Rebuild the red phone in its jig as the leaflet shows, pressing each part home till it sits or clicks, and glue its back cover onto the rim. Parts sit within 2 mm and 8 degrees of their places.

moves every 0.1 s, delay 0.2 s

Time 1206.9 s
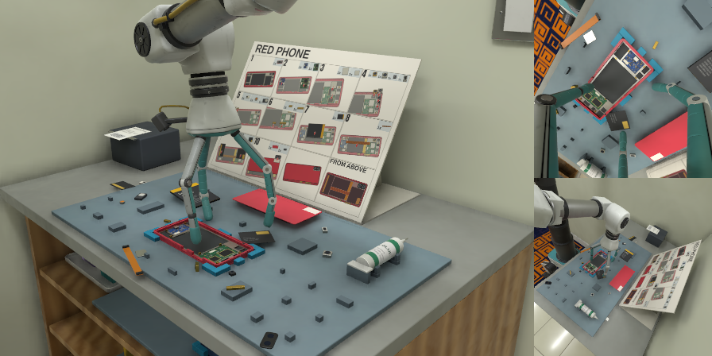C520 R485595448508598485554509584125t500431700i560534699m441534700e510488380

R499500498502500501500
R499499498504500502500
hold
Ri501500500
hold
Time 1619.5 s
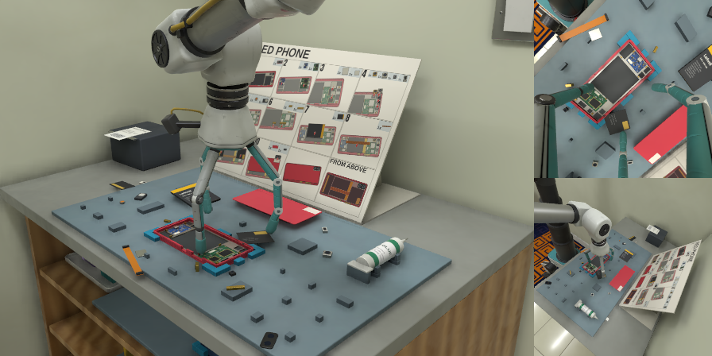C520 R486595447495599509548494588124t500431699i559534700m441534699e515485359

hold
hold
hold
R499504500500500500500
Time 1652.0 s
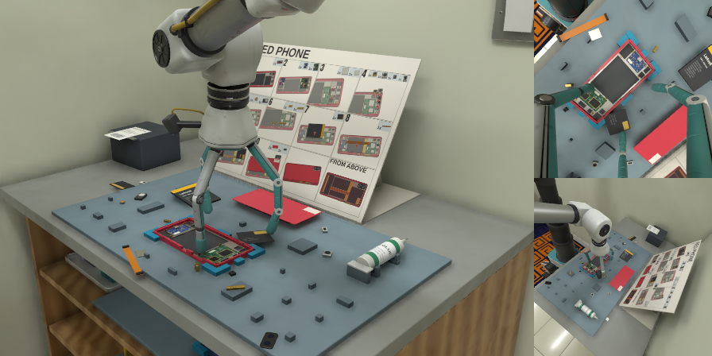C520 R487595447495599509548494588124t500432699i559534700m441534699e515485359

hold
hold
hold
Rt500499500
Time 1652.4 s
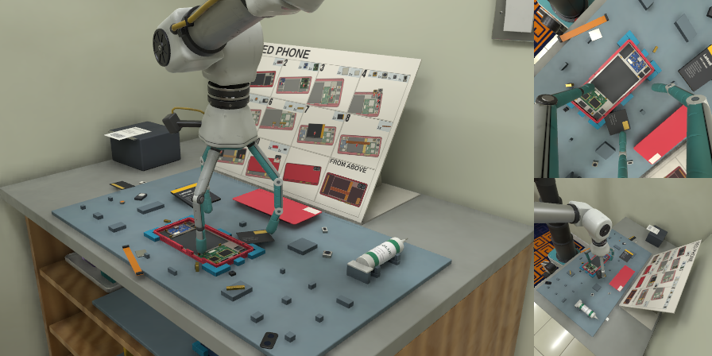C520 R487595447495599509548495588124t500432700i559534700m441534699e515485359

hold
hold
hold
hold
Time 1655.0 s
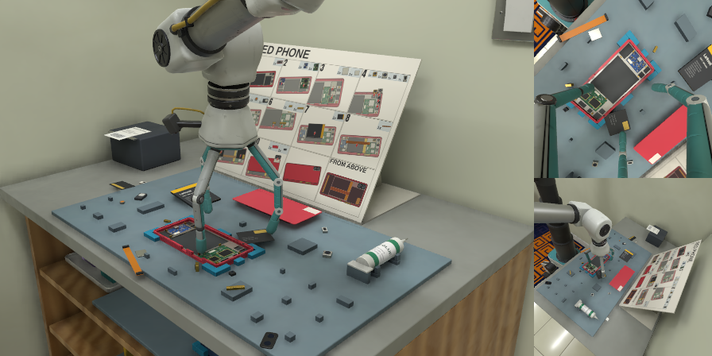C520 R487595447495599509548494587124t500432700i559534700m441534699e515485359

Rt500501500
R498501499
R498505500
R498509500
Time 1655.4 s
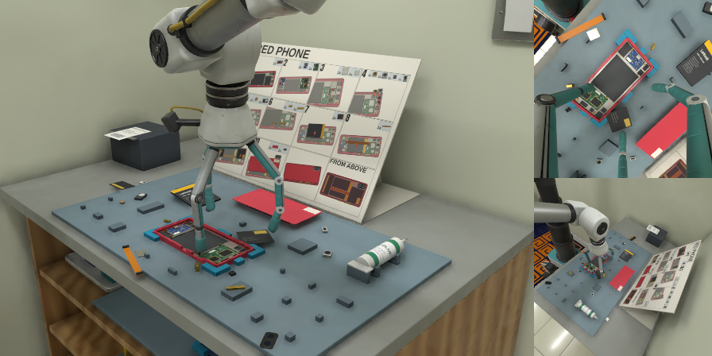C520 R487594446497599511551492585124t500431700i559534700m441534699e515485357

R497509501499498500500
R497509501499496500500
R497509501500496500500
R497508500
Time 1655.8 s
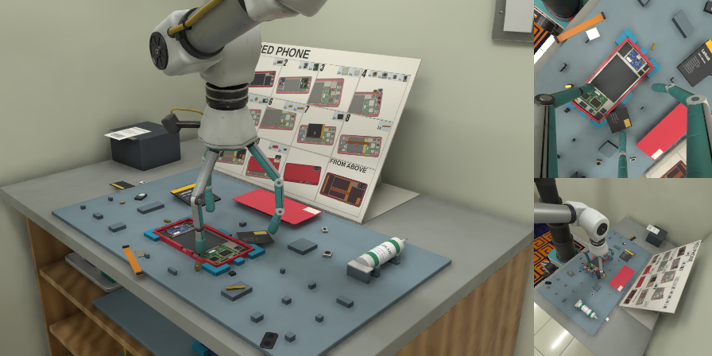C520 R487595446497599511551492586124t500432699i559534700m441534699e515486358

R498507499502499499500
hold
hold
hold
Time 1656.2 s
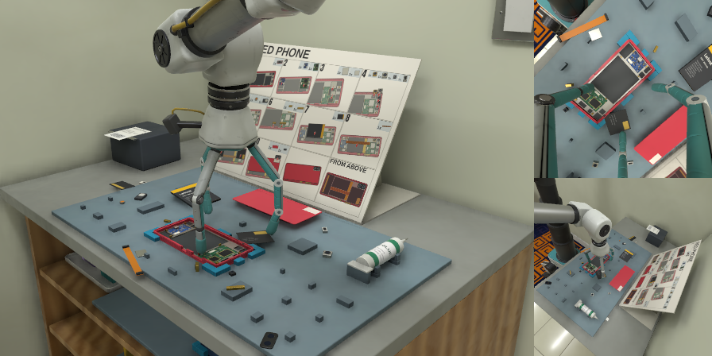C520 R487595447495599509548495588124t500432699i559534700m441534699e515485359

Rt500500501
hold
hold
Rt500501502
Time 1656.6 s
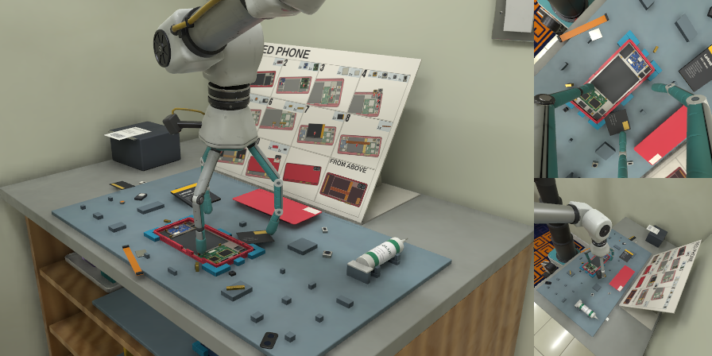C520 R487595447495599509548495588124t500431699i559534700m441534699e515485359

hold
hold
hold
hold
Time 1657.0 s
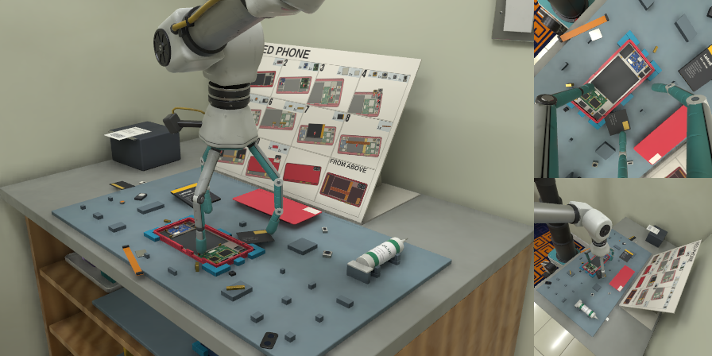C520 R487595447495599509548495588124t500431700i559534700m441534699e515485359

Rt500501500
hold
hold
hold
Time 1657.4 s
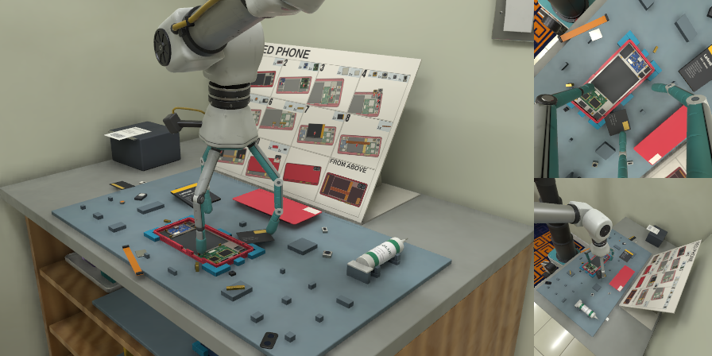C520 R487595447494599509548495588124t500431700i559534700m440534699e515485359

Rm500501500
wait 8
Rm501501501
hold
hold
hold
hold
Rm500500499
hold
hold
hold
hold
hold
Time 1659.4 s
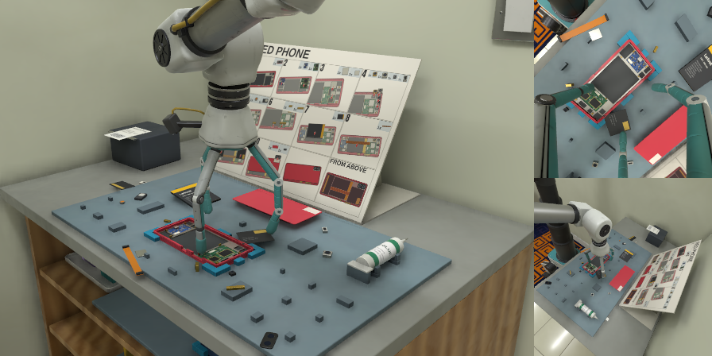C520 R487595447495599509548495588124t500432699i559534700m441534699e515485359

hold
hold
R498506498m500500501
R499502498503503498500
R500497497503505497500
R500496497
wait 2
R499500500t500499500
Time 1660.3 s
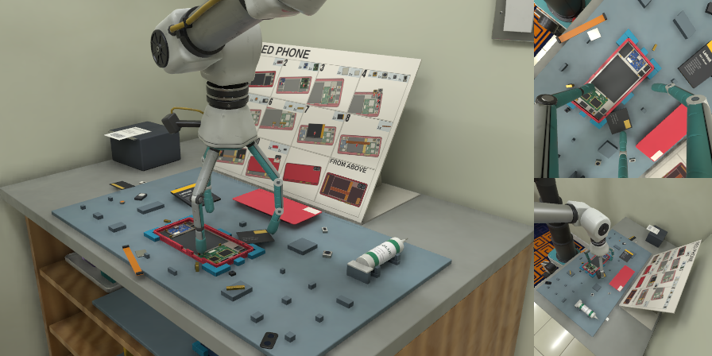C520 R487594446497599510551493586123t500432700i559534700m441534700e515486358

R499505500
R499509500500500501500
R497510501500498501500
R496509501500496500500
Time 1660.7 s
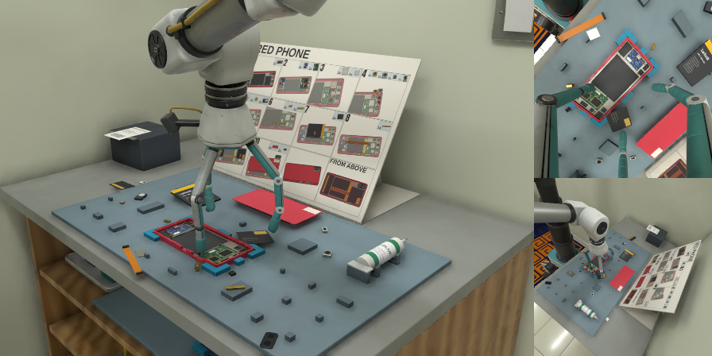C520 R487594446497599512551491585124t500432700i559534700m441534700e515486357

R496509501
R496508500501497499500t500501500
R497508499t500501500
hold
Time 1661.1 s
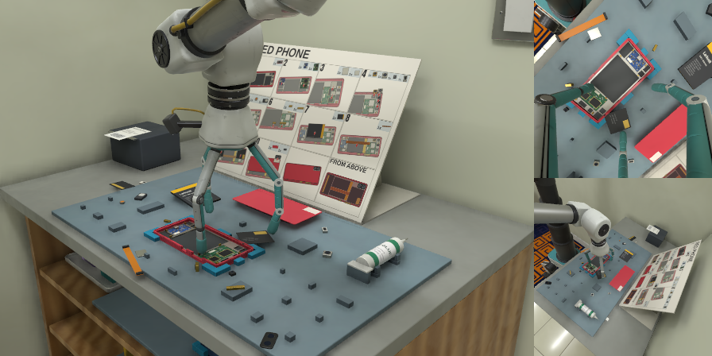C520 R487595447495599510548494587124t500431699i559534700m441534700e515486359

hold
Rt500500501
hold
hold
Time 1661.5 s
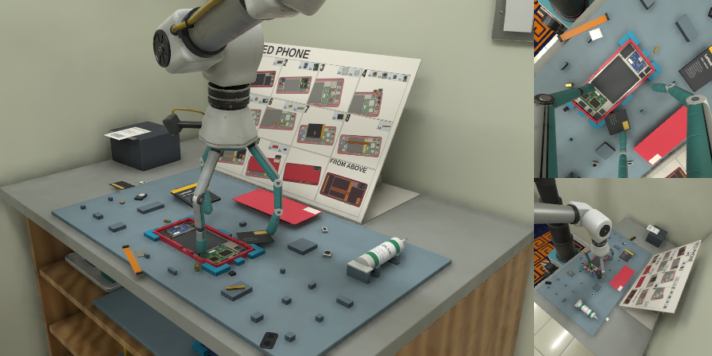C520 R487595447495599509547495588124t500432699i559534700m441534700e514486359

hold
hold
hold
hold
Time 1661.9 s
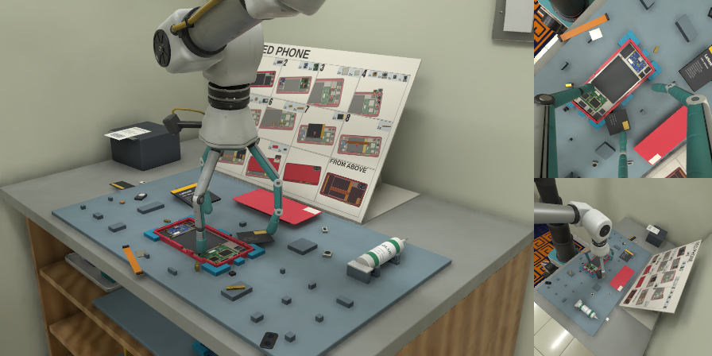C520 R487595447495599509547495588124t500432699i559534700m441534700e514486359

hold
Rt500500501m500500499
hold
hold
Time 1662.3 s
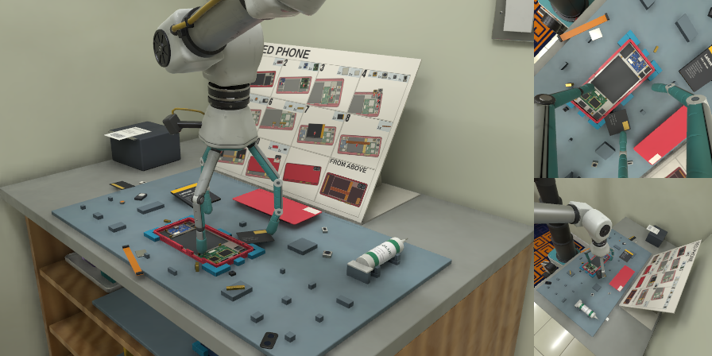C520 R487595447495599509547495588124t500432699i559534700m441534700e514486359

hold
Rt500499501
hold
hold
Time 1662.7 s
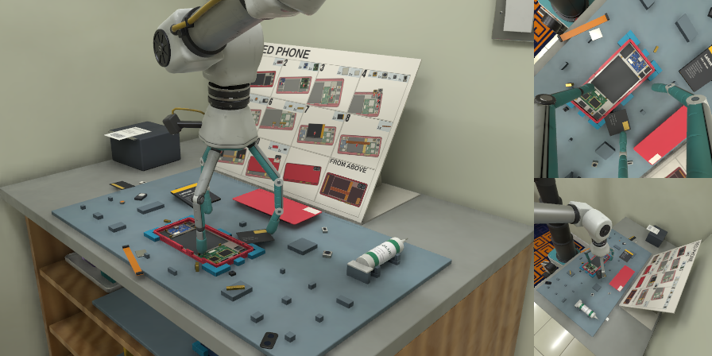C520 R487595447495599509547495588124t500432700i559534700m441534699e514486359

hold
hold
hold
hold
hold
Rt500500501
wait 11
R498506498503501498500
R499502497503503498500
R500497497503505497500
R500496497503505497500t500499500
R499497498
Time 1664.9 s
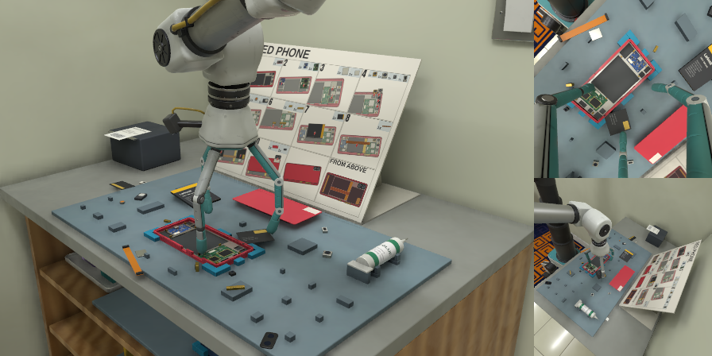C520 R487595446495599509549494587124t500432700i559534700m441534699e515486359

Rt500500499
R498501500
R498505500500500500500
R498509500500500501500e500499506
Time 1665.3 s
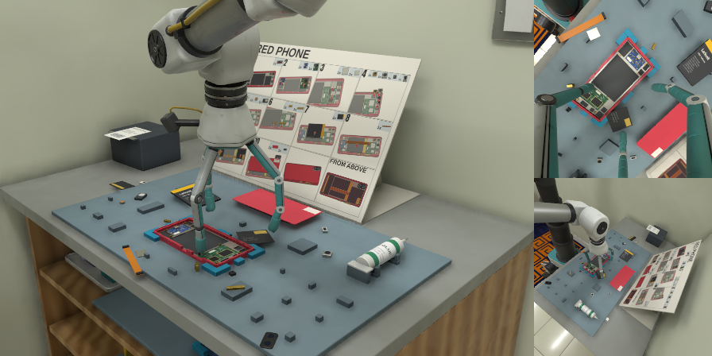C520 R487594446498599511552491585124t500431700i559534700m441534699e515486357

R498509501500497501500e500499507
R497509501500495500500
hold
R497508499t500501501
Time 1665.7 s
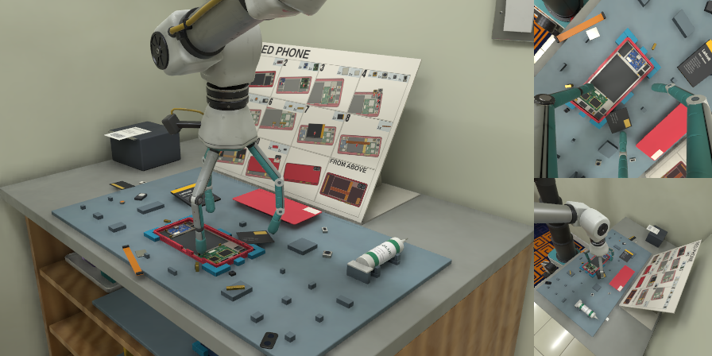C520 R487595446496599511550493586124t500431699i559534700m441534699e515485358

hold
R498507499502500499500
hold
hold
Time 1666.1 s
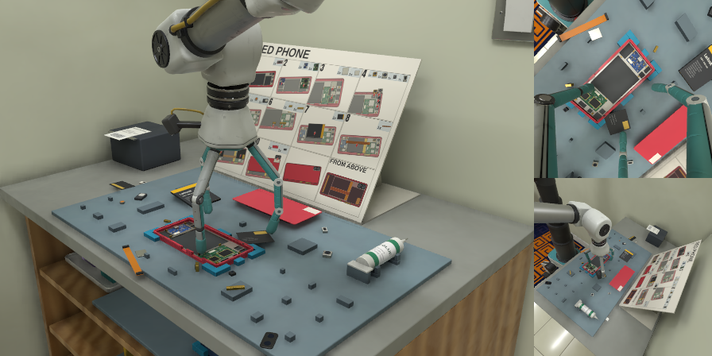C520 R487595447495599509548494588124t500431699i559534700m441534699e515485359

Rt500501502
hold
R498507498
hold
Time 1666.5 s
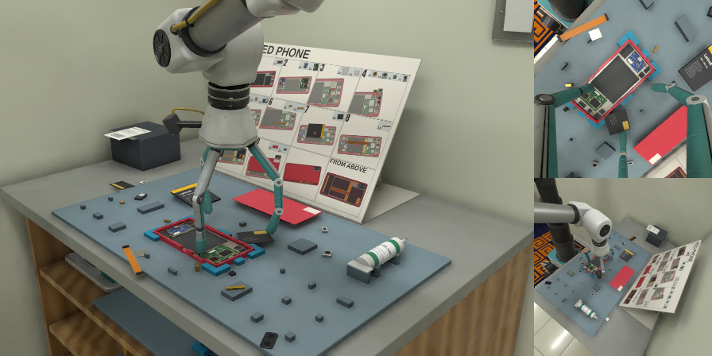C520 R487595447495599509548495588124t500431700i559534700m441534699e515485360

hold
Rt500501500
hold
hold
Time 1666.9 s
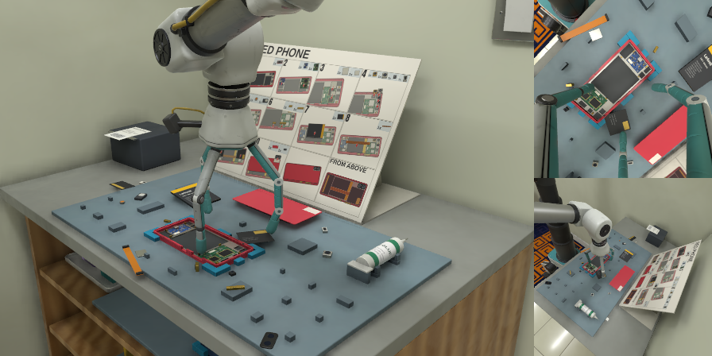C520 R487595447495599509548495588124t500432700i559534700m441534699e515485360

hold
hold
hold
hold
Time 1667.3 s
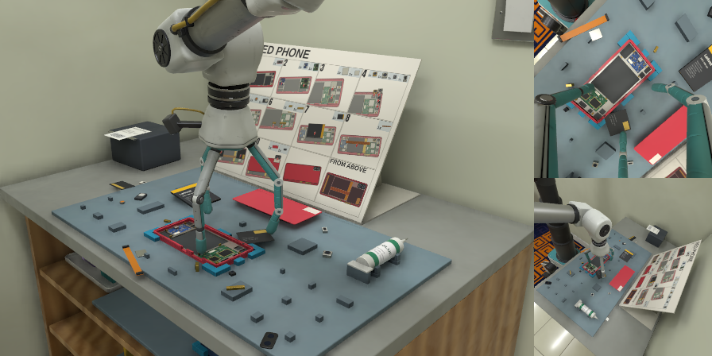C520 R487595447495599509548495588124t500432699i559534700m441534699e515485360

hold
Rt500500501
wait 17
R499502498503503498500
R500497497503505497500
R500496497
hold
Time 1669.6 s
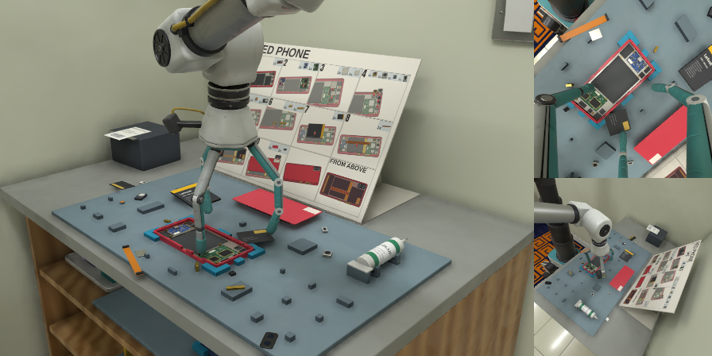C520 R487595446495599509548495587124t500432700i559534700m441534699e515485359

hold
Rt500500499
R499505500
R498509500500500501500
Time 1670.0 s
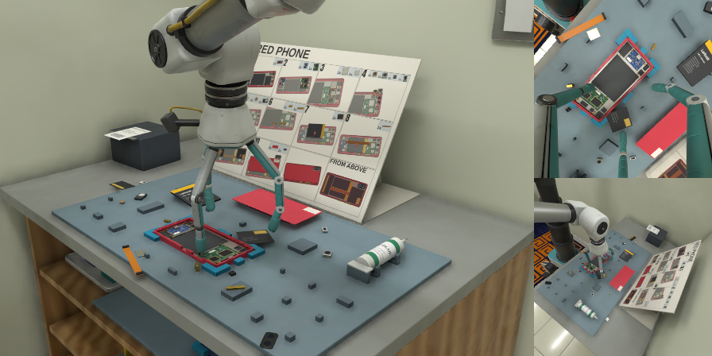C520 R487594446497599511551492585124t500432700i559534700m441534699e515485357

R497510501500498501500
R496509501500496501500
R496508501500496500500
Rt500500501
